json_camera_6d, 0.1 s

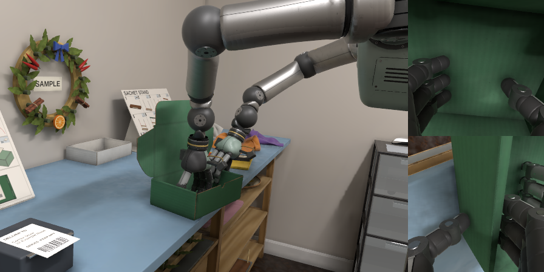R 35 138 1188, -46 87 -18, -41 -38 -83, 17, tips 0 -15 143, 23 20 147, 0 19 147, -23 18 147. L -37 176 1062, -12 97 22, -55 12 -83, 59, tips 0 39 144, 23 -38 146, 0 -38 146, -23 -37 147. Base. Camera 391, 8 -98 -18
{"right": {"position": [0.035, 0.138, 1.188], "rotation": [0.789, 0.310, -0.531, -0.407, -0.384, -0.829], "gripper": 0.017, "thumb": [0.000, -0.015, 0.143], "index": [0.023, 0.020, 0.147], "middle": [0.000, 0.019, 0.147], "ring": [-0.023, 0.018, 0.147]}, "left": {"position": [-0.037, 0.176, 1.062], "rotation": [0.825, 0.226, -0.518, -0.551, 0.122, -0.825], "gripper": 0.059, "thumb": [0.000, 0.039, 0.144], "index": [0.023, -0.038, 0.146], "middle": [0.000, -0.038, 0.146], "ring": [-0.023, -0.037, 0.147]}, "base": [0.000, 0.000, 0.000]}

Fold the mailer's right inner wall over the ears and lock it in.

{"right": {"position": [0.035, 0.138, 1.188], "rotation": [0.789, 0.309, -0.531, -0.404, -0.390, -0.827], "gripper": 0.002, "thumb": [0.000, -0.011, 0.142], "index": [0.023, 0.018, 0.146], "middle": [0.000, 0.016, 0.146], "ring": [-0.023, 0.015, 0.146]}, "left": {"position": [-0.037, 0.186, 1.063], "rotation": [0.825, 0.240, -0.512, -0.545, 0.094, -0.833], "gripper": 0.060, "thumb": [0.000, 0.039, 0.145], "index": [0.023, -0.046, 0.149], "middle": [0.000, -0.038, 0.146], "ring": [-0.023, -0.037, 0.147]}, "base": [0.000, 0.000, 0.000]}
